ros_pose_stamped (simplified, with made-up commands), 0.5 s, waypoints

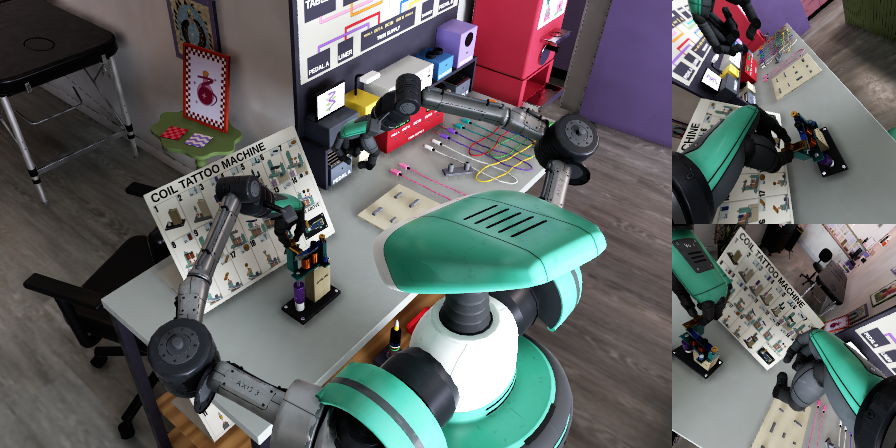R 472 -261 1198, -1 0 -100, 98 18 -1, 7, tips 17 31 106, 18 63 108, 7 44 74, -10 40 66, -22 39 60. L 486 -75 1102, -3 -4 -100, -11 99 -4, 2, tips 13 -34 124, 18 -58 125, 6 -44 72, -9 -40 65, -22 -39 58. Base. Camera -223 566 1950, 51 -56 -65, -74 -67 0
right_pose: {position: {x: 0.4718, y: -0.2606, z: 1.1984}, orientation: {x: -0.639, y: -0.769, z: 0.002, w: 0.003}}
right_gripper: {position: 0.0073}
right_thumb: {thumb_x: 0.0173, thumb_y: 0.0309, thumb_z: 0.1065}
right_index: {index_x: 0.0179, index_y: 0.0626, index_z: 0.1076}
right_middle: {middle_x: 0.0065, middle_y: 0.0438, middle_z: 0.0741}
right_ring: {ring_x: -0.0102, ring_y: 0.0403, ring_z: 0.0658}
right_little: {little_x: -0.0218, little_y: 0.0386, little_z: 0.0598}
left_pose: {position: {x: 0.4863, y: -0.0751, z: 1.1022}, orientation: {x: 0.054, y: -0.998, z: 0.020, w: 0.015}}
left_gripper: {position: 0.0016}
left_thumb: {thumb_x: 0.0133, thumb_y: -0.0342, thumb_z: 0.1242}
left_index: {index_x: 0.0183, index_y: -0.0578, index_z: 0.1254}
left_middle: {middle_x: 0.0064, middle_y: -0.0439, middle_z: 0.0720}
left_ring: {ring_x: -0.0094, ring_y: -0.0404, ring_z: 0.0649}
left_little: {little_x: -0.0215, little_y: -0.0394, little_z: 0.0582}
base: {forward: 0.0000, left: 0.0000, turn_left: 0.000}

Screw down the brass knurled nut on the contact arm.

right_pose: {position: {x: 0.4719, y: -0.2605, z: 1.1984}, orientation: {x: -0.639, y: -0.769, z: 0.002, w: 0.003}}
right_thumb: {thumb_x: 0.0173, thumb_y: 0.0307, thumb_z: 0.1065}
right_index: {index_x: 0.0179, index_y: 0.0627, index_z: 0.1076}
right_middle: {middle_x: 0.0065, middle_y: 0.0438, middle_z: 0.0742}
right_ring: {ring_x: -0.0103, ring_y: 0.0410, ring_z: 0.0649}
right_little: {little_x: -0.0215, little_y: 0.0386, little_z: 0.0599}
left_pose: {position: {x: 0.4866, y: -0.0750, z: 1.1020}, orientation: {x: 0.054, y: -0.998, z: 0.020, w: 0.015}}
left_gripper: {position: 0.0000}
left_thumb: {thumb_x: 0.0106, thumb_y: -0.0465, thumb_z: 0.1221}
left_index: {index_x: 0.0224, index_y: -0.0470, index_z: 0.1223}
left_middle: {middle_x: 0.0064, middle_y: -0.0438, middle_z: 0.0720}
left_ring: {ring_x: -0.0094, ring_y: -0.0404, ring_z: 0.0641}
left_little: {little_x: -0.0214, little_y: -0.0394, little_z: 0.0583}
base: {forward: 0.0001, left: 0.0000, turn_left: 0.000}
